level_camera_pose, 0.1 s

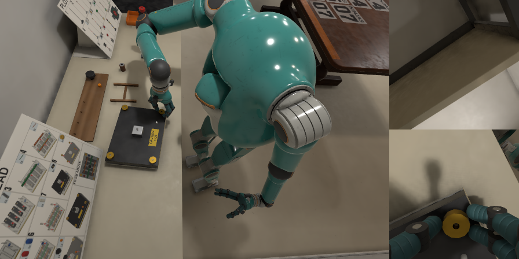R -61 717 493, 0 100 0, 89 0 -46, 25, tips 0 -21 146, 12 20 146, -12 22 146. L 244 934 149, -98 -14 -11, 17 -58 -79, 126, tips 0 75 145, 12 -74 147, -12 -74 147. Base. Camera 1544, 10 86 49, 99 -12 0
R485679373500600500589500454025t500500500i500500500m500500500 L561733287402486489517442421126t500500500i500500500m500500500 B500500500

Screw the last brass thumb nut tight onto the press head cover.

R485679373500600500600500500028t500497500i500502500m500501500 L561734287402486489517442421126
